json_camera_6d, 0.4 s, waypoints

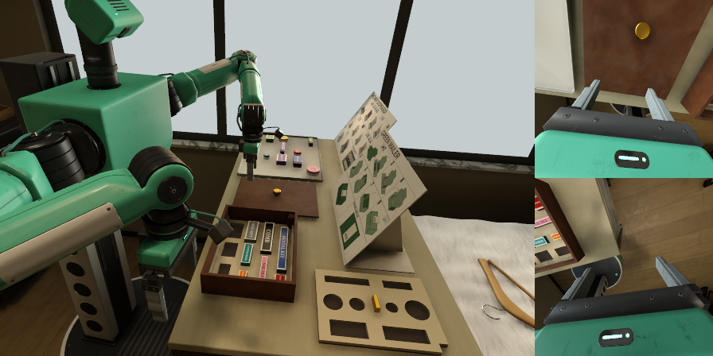R -153 180 551, -4 87 50, -19 48 -86, 110. L -55 -25 1165, -4 87 49, -9 48 -87, 82. Base. Camera 1469, 4 -87 -49
{"right": {"position": [-0.153, 0.180, 0.551], "rotation": [0.982, 0.124, -0.144, -0.187, 0.482, -0.856], "gripper": 0.110}, "left": {"position": [-0.055, -0.025, 1.165], "rotation": [0.996, 0.075, -0.055, -0.085, 0.485, -0.871], "gripper": 0.082}, "base": [0.000, 0.000, 0.000]}

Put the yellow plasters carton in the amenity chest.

{"right": {"position": [-0.153, 0.179, 0.551], "rotation": [0.982, 0.124, -0.144, -0.186, 0.480, -0.857], "gripper": 0.110}, "left": {"position": [-0.053, -0.095, 1.297], "rotation": [0.996, 0.075, -0.055, -0.084, 0.490, -0.868], "gripper": 0.081}, "base": [0.000, 0.000, 0.000]}
